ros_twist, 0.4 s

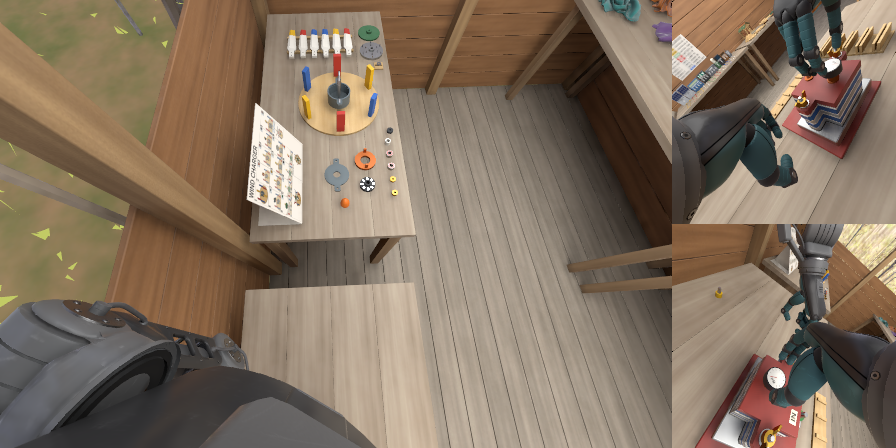R -318 -290 185, 0 1 -100, 88 48 0, 51, tips 15 14 124, 24 80 126, 6 80 125, -10 40 66. L -175 -206 146, 0 1 -100, 2 100 1, 18, tips 17 -24 107, 17 -70 108, 6 -43 74, -10 -40 66. Base. Camera 208 24 997, 30 15 -94, 44 -90 0

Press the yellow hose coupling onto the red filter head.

right_twist: {linear: {x: -0.002, y: 0.001, z: 0.038}, angular: {x: 0.00, y: 0.00, z: 0.00}}
right_gripper: {position: 0.051}
right_thumb: {thumb_x: 0.000, thumb_y: 0.000, thumb_z: 0.000}
right_index: {index_x: 0.000, index_y: 0.000, index_z: 0.000}
right_middle: {middle_x: 0.000, middle_y: 0.000, middle_z: 0.000}
right_ring: {ring_x: 0.000, ring_y: 0.000, ring_z: 0.000}
left_twist: {linear: {x: 0.000, y: 0.000, z: 0.000}, angular: {x: 0.00, y: 0.00, z: 0.00}}
left_gripper: {position: 0.018}
left_thumb: {thumb_x: 0.000, thumb_y: 0.000, thumb_z: 0.000}
left_index: {index_x: 0.000, index_y: 0.000, index_z: 0.000}
left_middle: {middle_x: 0.000, middle_y: 0.000, middle_z: 0.000}
left_ring: {ring_x: 0.000, ring_y: 0.000, ring_z: 0.000}
cmd_vel: {linear: {x: 0.000, y: 0.000}, angular: {z: 0.000}}
